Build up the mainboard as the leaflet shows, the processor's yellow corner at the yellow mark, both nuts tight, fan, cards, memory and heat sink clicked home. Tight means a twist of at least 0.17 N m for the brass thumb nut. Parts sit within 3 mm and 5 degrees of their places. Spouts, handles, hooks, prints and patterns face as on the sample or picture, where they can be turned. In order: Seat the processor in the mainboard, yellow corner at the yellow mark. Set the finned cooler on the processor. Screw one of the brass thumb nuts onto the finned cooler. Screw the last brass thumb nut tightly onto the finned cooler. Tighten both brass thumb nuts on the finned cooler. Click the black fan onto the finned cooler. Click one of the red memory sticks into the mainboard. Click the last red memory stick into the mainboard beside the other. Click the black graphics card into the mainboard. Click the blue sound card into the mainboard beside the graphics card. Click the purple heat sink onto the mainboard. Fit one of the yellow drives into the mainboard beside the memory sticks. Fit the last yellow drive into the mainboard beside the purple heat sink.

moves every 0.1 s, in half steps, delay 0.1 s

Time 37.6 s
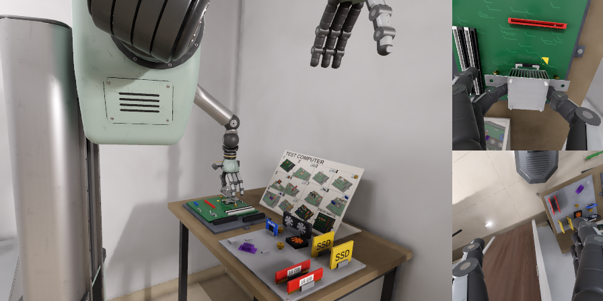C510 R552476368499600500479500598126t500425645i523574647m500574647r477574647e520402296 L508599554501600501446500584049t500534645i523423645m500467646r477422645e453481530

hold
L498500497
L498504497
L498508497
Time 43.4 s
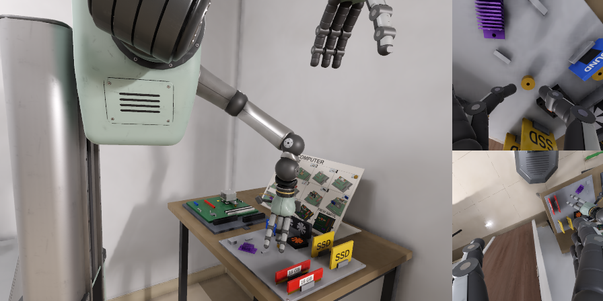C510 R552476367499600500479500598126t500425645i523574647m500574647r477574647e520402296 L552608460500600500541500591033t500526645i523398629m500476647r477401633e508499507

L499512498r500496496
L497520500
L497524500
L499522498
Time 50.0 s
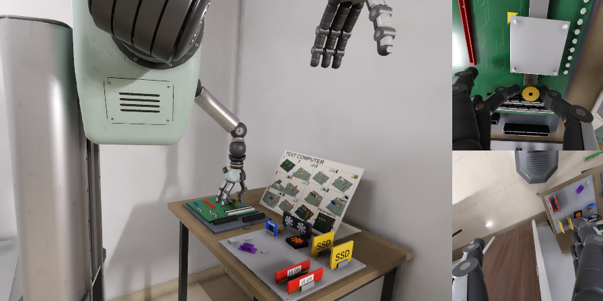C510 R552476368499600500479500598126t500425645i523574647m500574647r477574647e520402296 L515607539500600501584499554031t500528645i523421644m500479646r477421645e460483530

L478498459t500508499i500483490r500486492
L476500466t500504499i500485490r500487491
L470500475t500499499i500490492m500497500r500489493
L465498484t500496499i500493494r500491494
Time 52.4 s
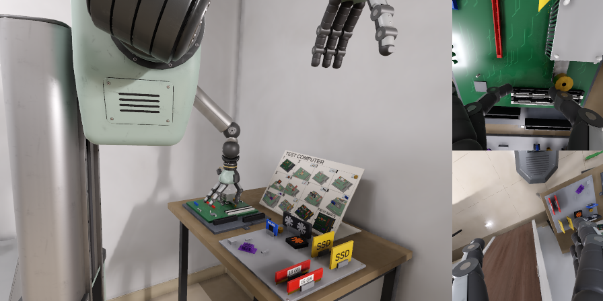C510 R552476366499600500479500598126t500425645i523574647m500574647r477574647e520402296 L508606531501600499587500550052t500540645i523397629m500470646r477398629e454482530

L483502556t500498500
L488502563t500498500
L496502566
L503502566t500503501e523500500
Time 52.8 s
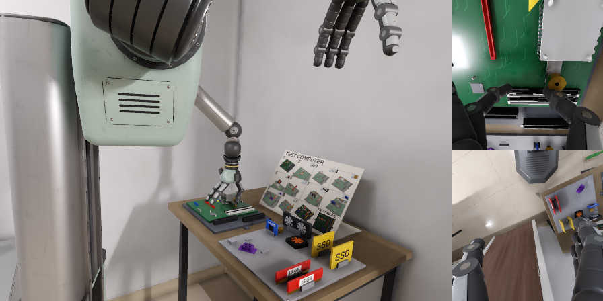C510 R552476365499600501479499598126t500425645i523574647m500574647r477574647e520402296 L511606533501600498588500547041t500529644i523397629m500470646r477398629e456483529

L505502552t500508501
L504502538t500513502
L501502524t500517502
L497502512t500519502
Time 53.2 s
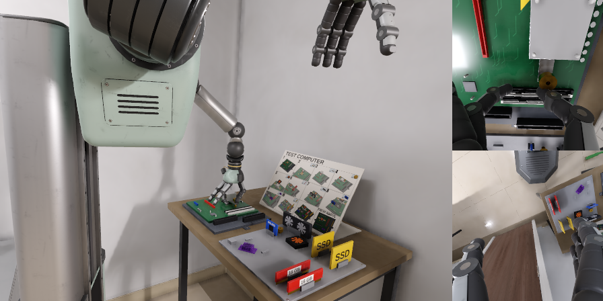C510 R552476367499600500479500598126t500425645i523574647m500574647r477574647e520402297 L514606535501600500586499550041t500529645i523397629m500470646r477398629e459483530

L482502496t500515501
L478498479t500506500
L473496475t500501500
L466496479t500495500
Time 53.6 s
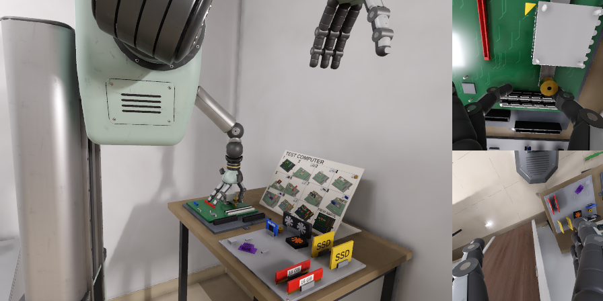C510 R552476369499600500479500598126t500425645i523574647m500574647r477574647e520402297 L511607533501600501585499553059t500547645i523397629m500470646r477398629e457482530

L465498497t500490500
L465500520t500486499
L470500536t500484499
L469500545t500483498
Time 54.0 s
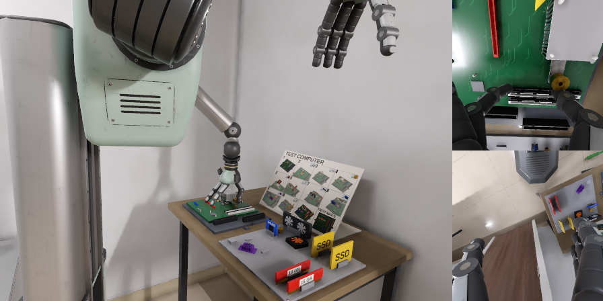C510 R552476366499600500479500598126t500425645i523574647m500574647r477574647e520402296 L510606532501600499587499550056t500544646i523397629m500470646r477398629e455482530

L472500549t500483498
L477502556t500483498
L482502552t500482497
L492502526t500478497
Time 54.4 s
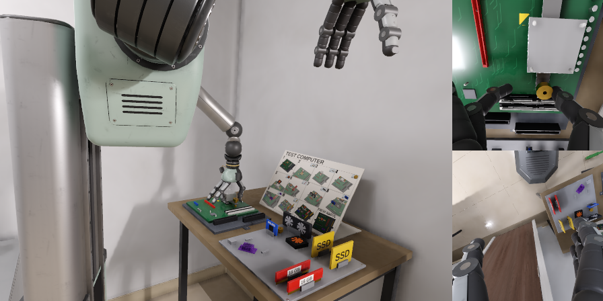C510 R552476367499600500479500598126t500425645i523574647m500574647r477574647e520402296 L509607541500600501585500552050t500538645i523397629m500470646r477398629e455482530

L516498495t500481497
L526496475t500497500
L520496464t500505501
L518498455t500508501
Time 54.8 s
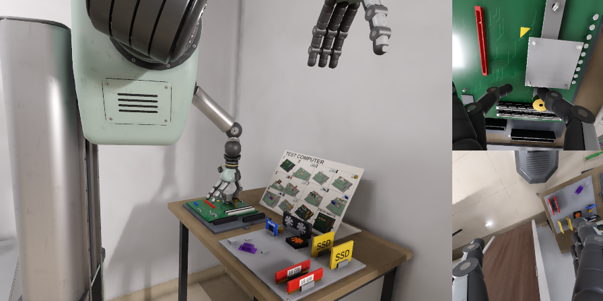C510 R551476368499600500479500598126t500425645i523574647m500574647r477574647e520402297 L509607541499600502583500556038t500526644i523397629m500470646r477398629e457483530

L515498448t500508501
L509498443t500505501
L485498448t500494500
L465496474t500491500
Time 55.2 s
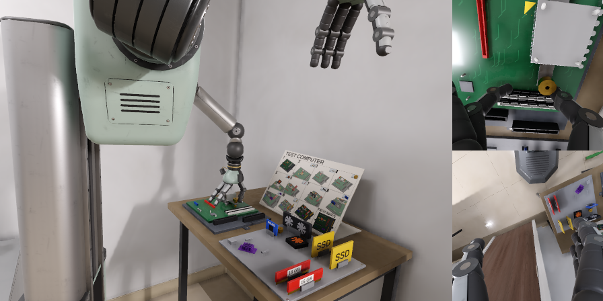C510 R553476367499600500479500598126t500425645i523574647m500574647r477574647e520402296 L512607532500600501584500554052t500540645i523397629m500470646r477398629e457483530

L461498502t500490499
L468502525t500492499
L479502534
L491502535
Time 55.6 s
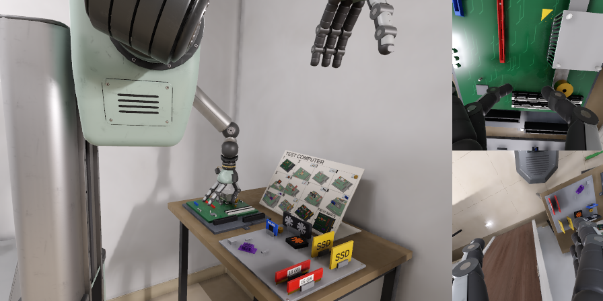C510 R551475367500600500479500598126t500425645i523574647m500574647r477574647e520402296 L505606535500600501585500553040t500528644i523397629m500470646r477398629e453482530

L506500528
L517496522t500503501
L525494516t500504501
L530496509t500506501
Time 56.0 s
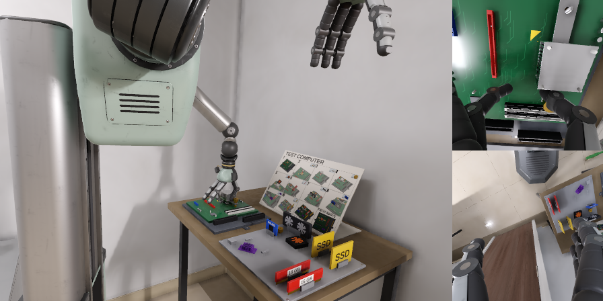C510 R552476368499600500479500598126t500425645i523574647m500574647r477574647e520402297 L507607541499600501584500554040t500527644i523397629m500470646r477398629e455482530

L529496492t500506501
L526496478t500506501
L517498477t500504500
Lt500501500
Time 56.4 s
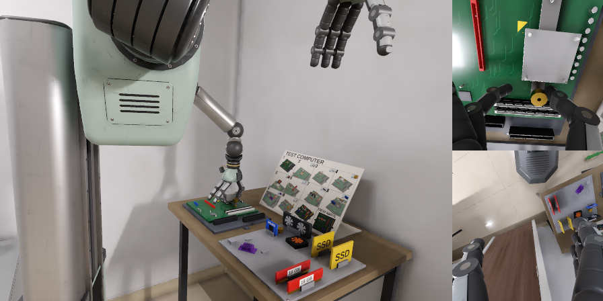C510 R552476368499600500479500598126t500425645i523574647m500574647r477574647e520402296 L512607540500600501584500554048t500536646i523397629m500470646r477398629e459484530

hold
Lt500497499
Lt500496499
Lt500495499
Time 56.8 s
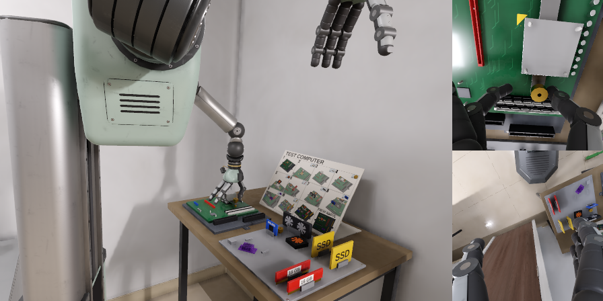C510 R552476368499600500479500598126t500425645i523574647m500574647r477574647e520402296 L512607539500600501584500554049t500537645i523397629m500470646r477398629e459484530

L499498488t500494499
L500498477t500494499
L497498470t500493499
L487498467t500492499
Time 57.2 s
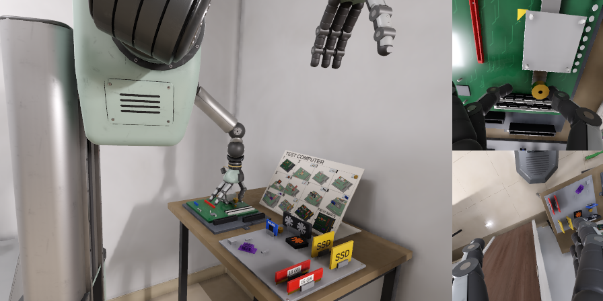C510 R552476368499600500479500598126t500425645i523574647m500574647r477574647e520402296 L513607536500600501584499554049t500537645i523397629m500470646r477398629e459484530

L474498472t500491499
L463498478t500490499
L461498495
L465498517t500492499
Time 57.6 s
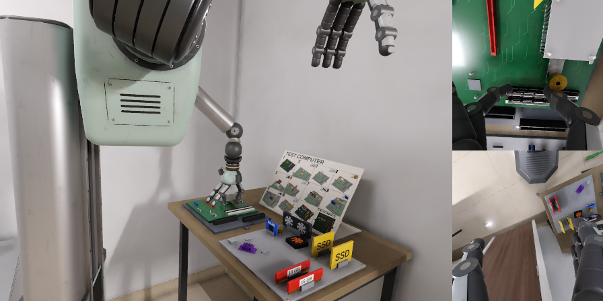C510 R552476367499600500479500598126t500425645i523574647m500574647r477574647e520402296 L509607532500600501585500553042t500529645i523397629m500470646r477398629e455483530

L475500530t500496499
L486500531t500500499
L500500526t500503500
L510498523t500506501
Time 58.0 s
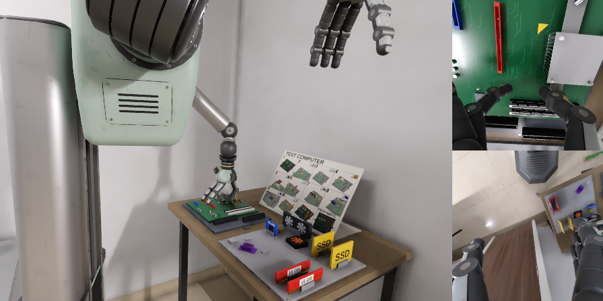C510 R552476368499600500479500598126t500425645i523574647m500574647r477574647e520402297 L505607538500600500584500554038t500525643i523397629m500470646r477398629e453482530

L519496518t500507502e526500500
L525496513t500508502
L528496501t500508501
L525498483t500506501
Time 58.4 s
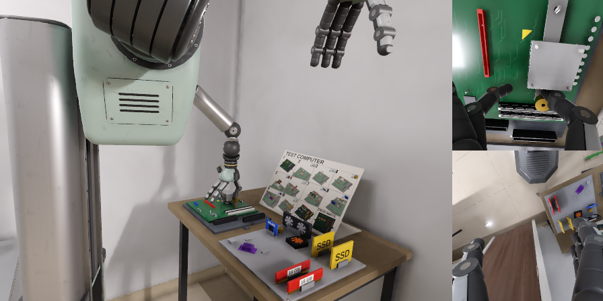C510 R552476368499600500479500598126t500425645i523574647m500574647r477574647e520402296 L510607542500600501584500554045t500532645i523397629m500470646r477398629e458482530

L518498471t500504500
L510498464t500501500
L496498465
L485496471t500497500
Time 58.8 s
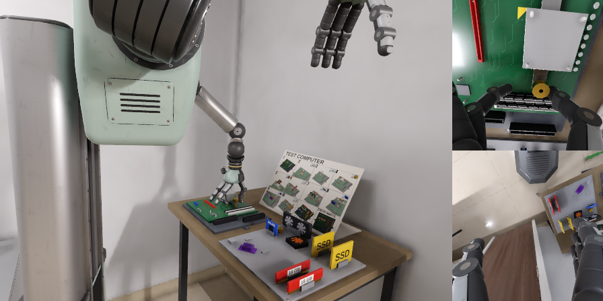C510 R552476368499600500479500598126t500425645i523574647m500574647r477574647e520402296 L513607536500600501584500554051t500538645i523397629m500470646r477398629e459483530

L475498474t500495500
L467498480t500493499
L464500495t500492499
L465500517t500491499
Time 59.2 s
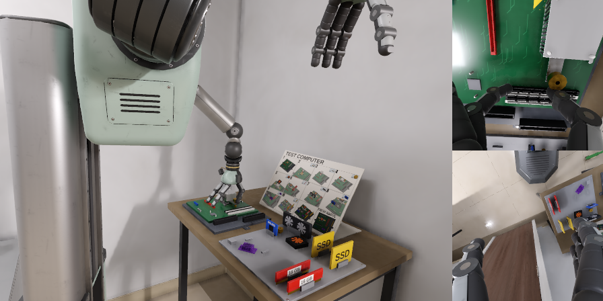C510 R552476367499600500479500598126t500425645i523574647m500574647r477574647e520402296 L509607531500600500585500553047t500535645i523397629m500470646r477398629e456482530

L472500532
L479500539t500498500
L497500535
L511500530t500504501
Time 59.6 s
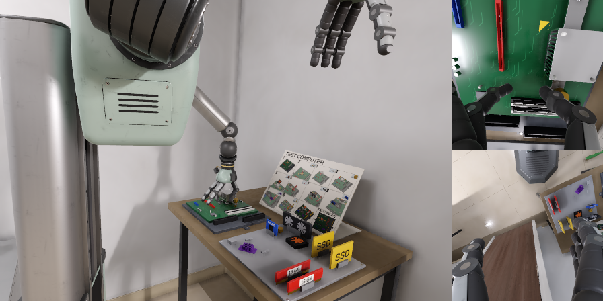C510 R551476368499600500479500598126t500425645i523574647m500574647r477574647e520402297 L505607538500600501585500553039t500527644i523397629m500470646r477398629e453482530

L520498520t500505501
L527496515t500506501
L528496501t500507501
L527496482
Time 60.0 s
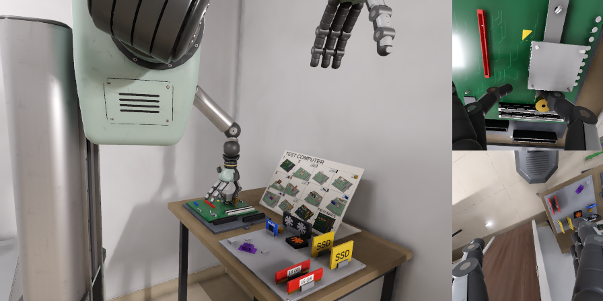C510 R552476368499600500479500598126t500425645i523574647m500574647r477574647e520402296 L510607542500600501584500554043t500531645i523397629m500470646r477398629e458483530

L518496471t500504500
L510498464
L497498467t500499500
L485498471t500496500
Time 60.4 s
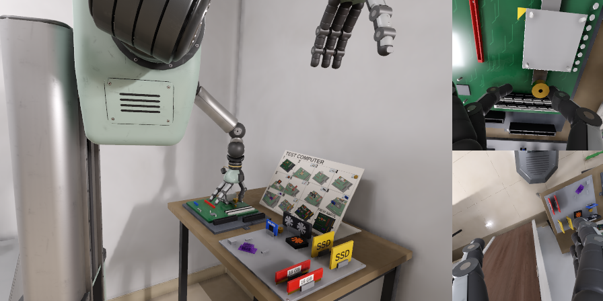C510 R552476368499600500479500598126t500425645i523574647m500574647r477574647e520402296 L513607536500600501584500554050t500538645i523397629m500470646r477398629e459483530

L475498474
L466498479t500493499
L462498494t500491499
L464500515t500491499
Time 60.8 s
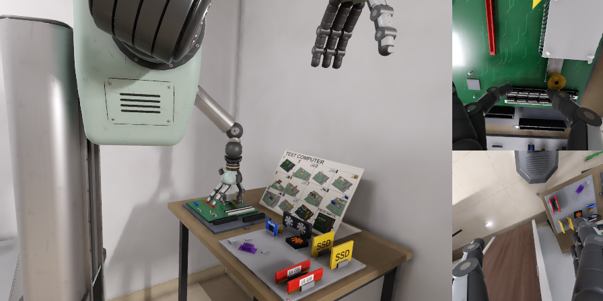C510 R552476367499600500479500598126t500425645i523574647m500574647r477574647e520402296 L509606531500600500585500553048t500535645i523397629m500470646r477398629e455482530

L469500532t500493499
L478500540
L496500534
L509500528t500504501
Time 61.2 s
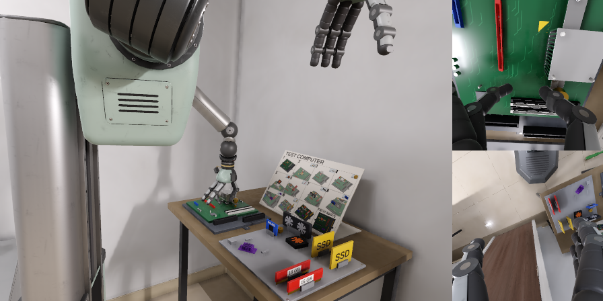C510 R551476368499600500479500598126t500425645i523574647m500574647r477574647e520402297 L505607538500600501585500553039t500526644i523397629m500470646r477398629e453482530

L519498521t500505501
L527496515t500506501
L528496501t500507501
L524496482t500506501
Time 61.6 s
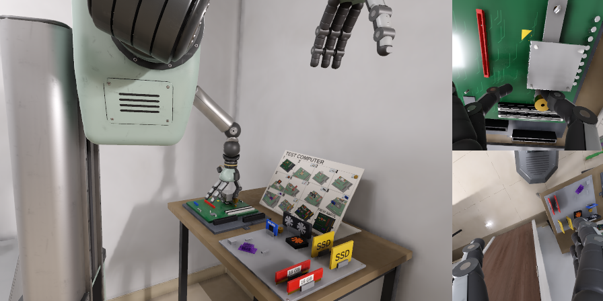C510 R552476368499600500479500598126t500425645i523574647m500574647r477574647e520402296 L510607542500600501584500554043t500531645i523397629m500470646r477398629e457483530

L515498471
L510498464
L497498467
L485498468t500496499
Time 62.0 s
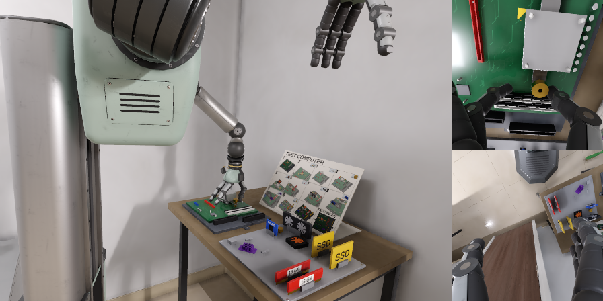C510 R552476368499600500479500598126t500425645i523574647m500574647r477574647e520402296 L513607536500600501584500554050t500537646i523397629m500470646r477398629e459484530

L473498475t500495499
L465500481t500494499
L461500495t500493499
L464500515t500492499
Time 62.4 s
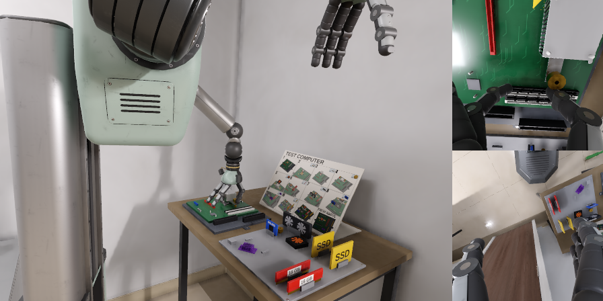C510 R552476367499600500479500598126t500425645i523574647m500574647r477574647e520402296 L509607531500600500585499553047t500535645i523397629m500470646r477398629e455483530

L469500532t500494499
L478500540
L494500535
L508500529t500504501
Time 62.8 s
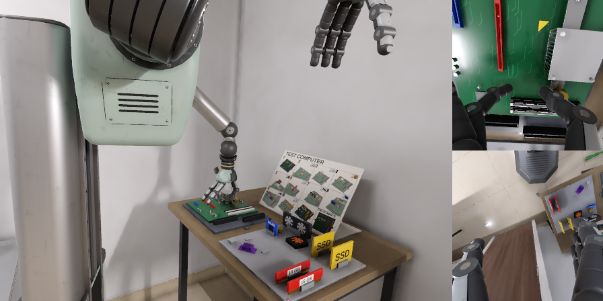C510 R551476368499600500479500598126t500425645i523574647m500574647r477574647e520402297 L505607538500600501585500553039t500526643i523397629m500470646r477398629e453482530

L519498521t500505501
L525496513t500506501
L528496501e530502499
L524496482t500506501
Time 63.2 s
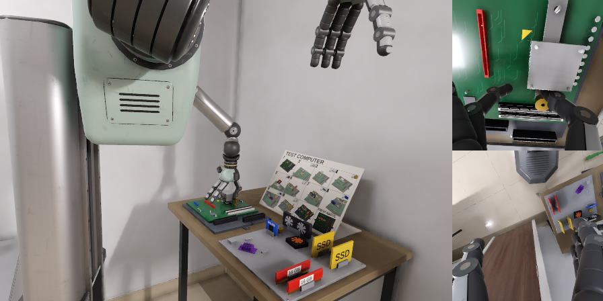C510 R552476368499600500479500598126t500425645i523574647m500574647r477574647e520402296 L510607542500600500584500554043t500531644i523397629m500470646r477398629e458483530

L514496479t500504501
L505498484
hold
Lt500498500
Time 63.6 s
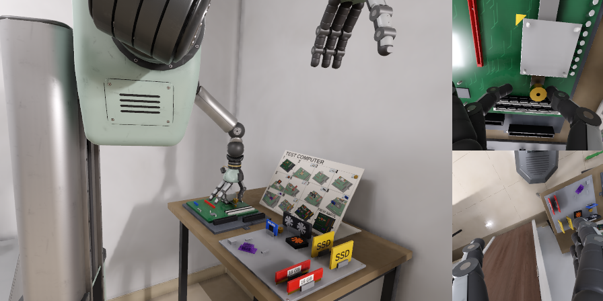C510 R552476368499600500479500598126t500425645i523574647m500574647r477574647e520402296 L513607539500600501584500554049t500537646i523397629m500470646r477398629e459483530

Lt500496500
L497498490t500495500
L500498477t500494499
L494498469t500493499
L485496468t500493499
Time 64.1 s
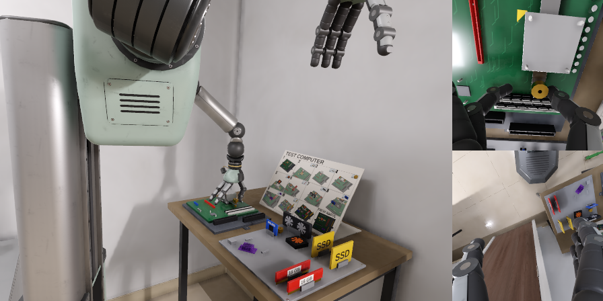C510 R552476368499600500479500598126t500425645i523574647m500574647r477574647e520402296 L513607537500600501584500554049t500537646i523397629m500470646r477398629e459483530

L475498474t500492499
L465498481t500491498
L462498497
L465500517t500493499
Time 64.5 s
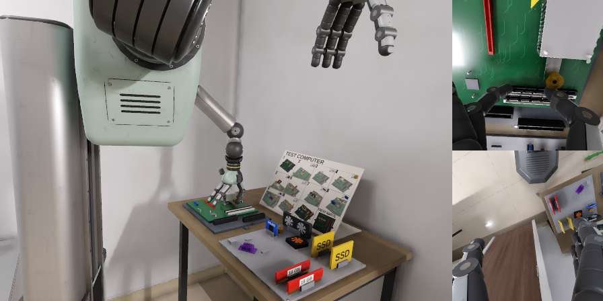C510 R552476367499600500479500598126t500425645i523574647m500574647r477574647e520402296 L509606531500600500585500553044t500531645i523397629m500470646r477398629e455482530

L476500528
L488498530t500500501
L500498526t500503500
L509498521t500505501
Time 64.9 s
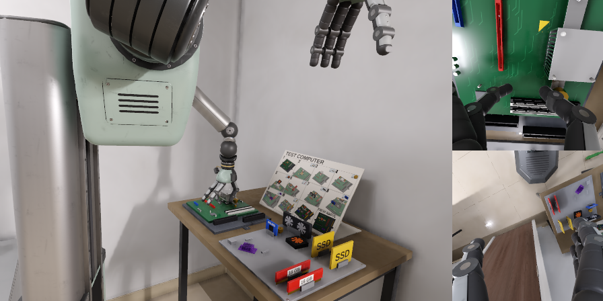C510 R552476368499600500479500598126t500425645i523574647m500574647r477574647e520402297 L505607537500600500584500554038t500526644i523397629m500470646r477398629e453482530

L519496518t500507501
L527496515t500507501
L525496509t500508501
L513498500t500507501
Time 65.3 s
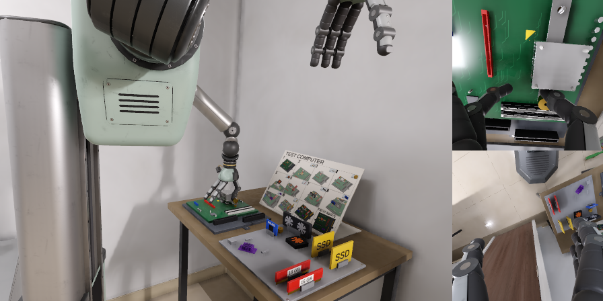C510 R552476368499600500479500598126t500425645i523574647m500574647r477574647e520402296 L509607542500600501584500554043t500530645i523397629m500470646r477398629e457483530

Lt500504500
Lt500499500
hold
hold
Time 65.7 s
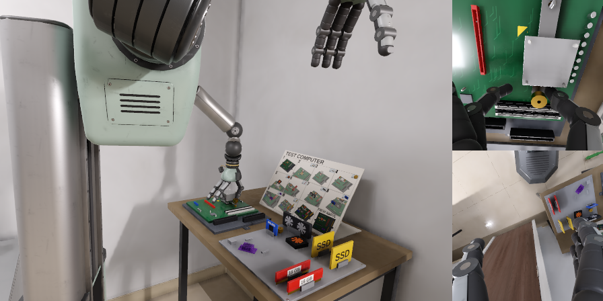C510 R552476368499600500479500598126t500425645i523574647m500574647r477574647e520402296 L510607542500600501584500554047t500534645i523397629m500470646r477398629e457483530

hold
hold
hold
hold
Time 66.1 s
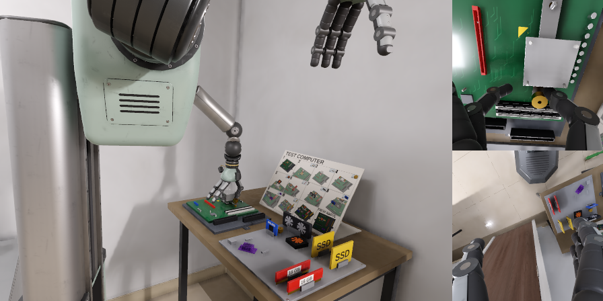C510 R552476368499600500479500598126t500425645i523574647m500574647r477574647e520402296 L510607542500600501584500554045t500533645i523397629m500470646r477398629e457483530

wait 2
L498496497
L498486497
L499472496
L509460488500506500500
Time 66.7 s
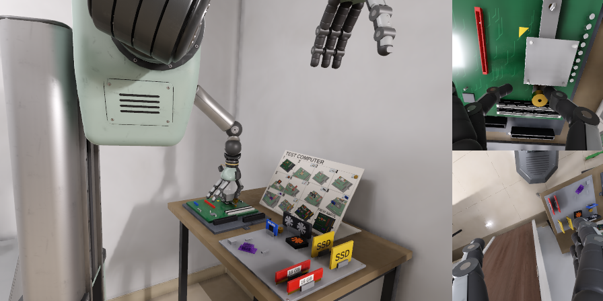C510 R552476368499600500479500598126t500425645i523574647m500574647r477574647e520402296 L510604542500600501584500554045t500533645i523397629m500470646r477398629e456482530

L517456477500514500500
L532464460500524500500
L542478447500532500500t500498500m500501501
L550488441500536500500t500495500m500504501
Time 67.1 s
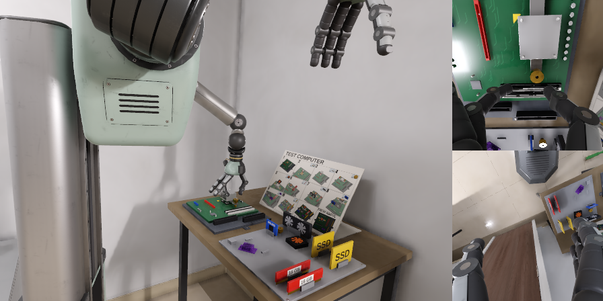C510 R552476368499600500479500598126t500425645i523574647m500574647r477574647e520402296 L516597534500600500592500539045t500533645i523397629m500470646r477398629e457481530

L552496440500538500500t500495500m500505500
L550502441500538500500t500497500m500502500
L549504442500536500500t500488497i500502502m500517495r500502502e559506492
L549506442500536500500t500498500i500501500m500502500r500499500
